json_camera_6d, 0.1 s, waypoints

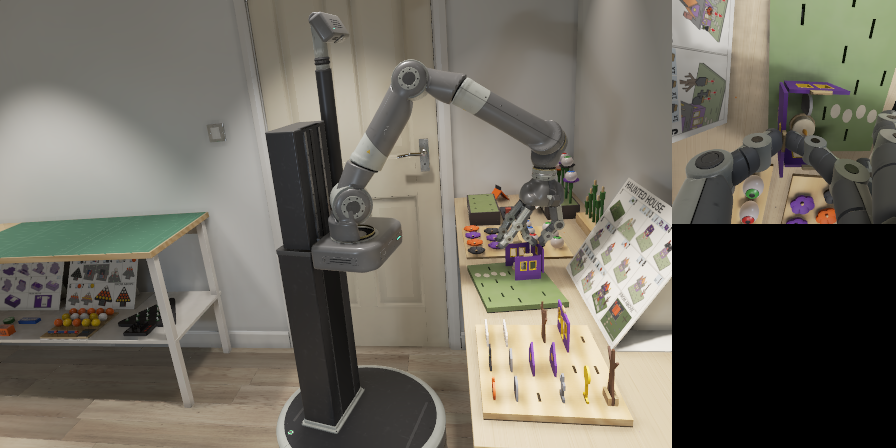R 565 42 1384, 4 95 32, -100 1 7, 0, tips 0 -12 175, 30 103 173, 0 9 178, -30 95 177. Base. Camera 649, -12 -94 -31
{"arm": {"position": [0.565, 0.042, 1.384], "rotation": [-0.063, 0.321, -0.945, -0.997, 0.015, 0.072], "gripper": 0.000, "thumb": [0.000, -0.012, 0.175], "index": [0.030, 0.103, 0.173], "middle": [0.000, 0.009, 0.178], "ring": [-0.030, 0.095, 0.177]}, "base": [0.000, 0.000, 0.000]}

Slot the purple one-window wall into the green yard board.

{"arm": {"position": [0.562, 0.045, 1.385], "rotation": [-0.063, 0.321, -0.945, -0.997, 0.015, 0.072], "gripper": 0.000, "thumb": [0.000, 0.000, 0.170], "index": [0.030, 0.108, 0.169], "middle": [0.000, -0.011, 0.168], "ring": [-0.030, 0.095, 0.177]}, "base": [0.000, 0.000, 0.001]}
